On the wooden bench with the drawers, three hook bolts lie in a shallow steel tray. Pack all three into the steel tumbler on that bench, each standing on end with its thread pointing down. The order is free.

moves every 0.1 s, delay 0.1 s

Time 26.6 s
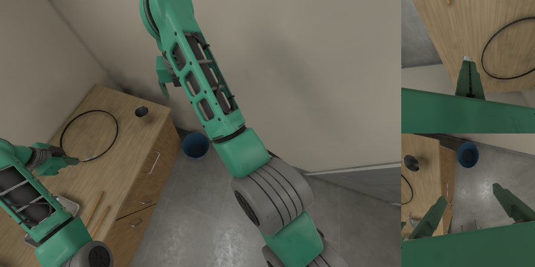C569 R485601325500600500600500508104e531566248 L375643276506600506432500573001e429605202

L529494552494538514500
L529496553496538514500
L528496554497537515500
L528497554499538516500
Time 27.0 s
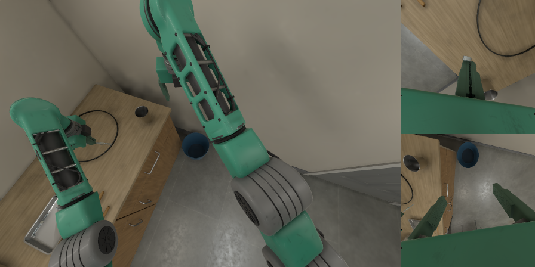C569 R485602325500600500600500508104e531567248 L385642294491600497470500595001e431604214

L527498555501538516500
L527500555504538515500
L526501556506538514500
L526502557508538514500
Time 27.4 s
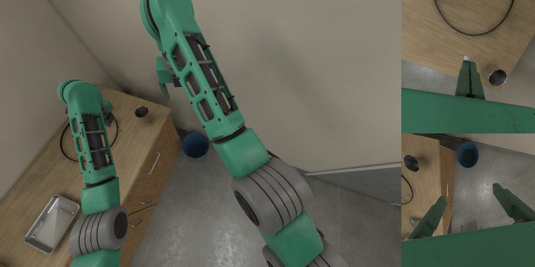C569 R485602325500600500600500508104e531567248 L397641317469595508526501597001e436606223

L526504557509537513500
L526505555509532511500
L524506550508525508500
L519505541506514504500
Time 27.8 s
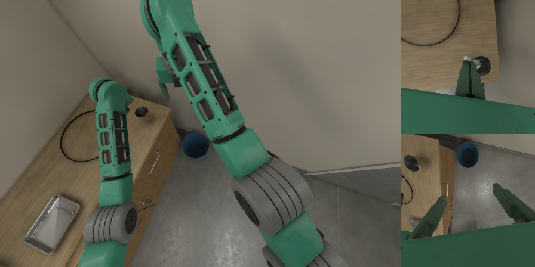C569 R485602325500600500600500508104e531567248 L406642336463588530564501577001e441609227

L513505529503506501500
L507502515
L502502505
hold
